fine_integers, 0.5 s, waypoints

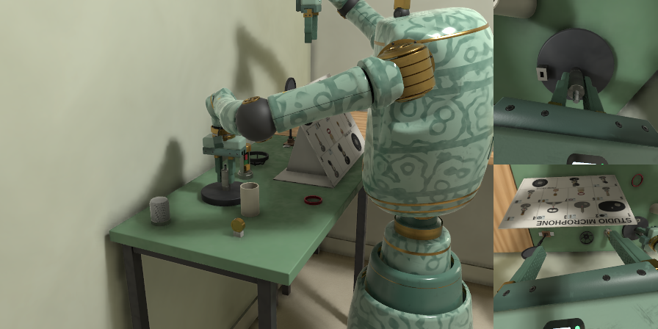R 334 -241 409, 0 0 -100, 0 100 0, 110. L 525 77 55, 1 -2 -100, 100 -8 1, 23. Base. Camera 124 1265 528, 26 -91 -33, -96 -26 -3
33435,-24070,40948,4,-31399,-17,11000,52455,7730,5469,23010,21133,-65,2325,0,0,0

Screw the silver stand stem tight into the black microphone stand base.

33399,-24051,40989,0,-31405,-10,11000,52518,8009,5116,26400,16763,313,1722,24,-14,-1
